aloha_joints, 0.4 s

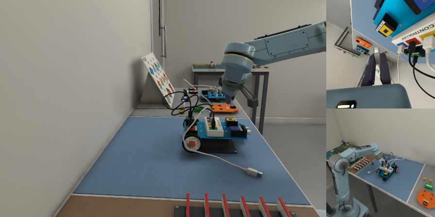R joints 36 7 33 98 -71 93 22, 461 -168 159, -1 -62 -78, 68 57 -46, 11. Torso joints 246. Base. Camera 609 675 376, 9 -95 -29, -100 -9 -1
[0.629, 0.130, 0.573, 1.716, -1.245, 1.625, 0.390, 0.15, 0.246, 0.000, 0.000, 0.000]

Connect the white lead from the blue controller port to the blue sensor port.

[0.534, 0.106, 0.595, 1.751, -1.327, 1.699, 0.776, 0.00, 0.246, 0.000, 0.000, 0.000]
